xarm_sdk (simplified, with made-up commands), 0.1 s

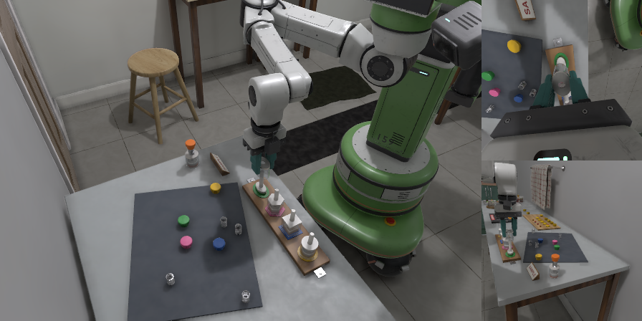R 650 -136 115, 0 0 -100, -93 37 0, 31. Base. Camera 1213 256 802, -55 -46 -70, -64 77 1
arm.set_servo_cartesian([649.6, -136.1, 114.8, 179.8, 0.1, -111.5])
arm.set_gripper_position(281)
base.move(0.0, 0.0, 0.0)

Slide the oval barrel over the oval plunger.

arm.set_servo_cartesian([649.7, -136.2, 92.5, 179.9, 0.1, -111.5])
arm.set_gripper_position(230)
